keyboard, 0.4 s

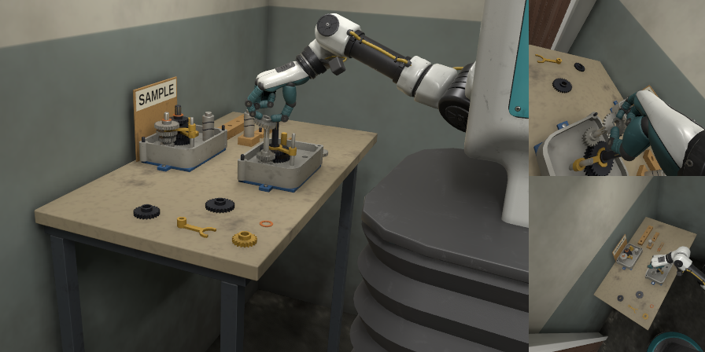R 12 331 1181, -23 97 6, -96 -22 -17, 8, tips 18 30 107, 18 62 109, 7 45 63, -10 43 56, -22 42 51. Base. Camera 1261, 1 36 93, 100 -4 0

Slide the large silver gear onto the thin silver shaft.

> d4 f8 s2 e1 x8
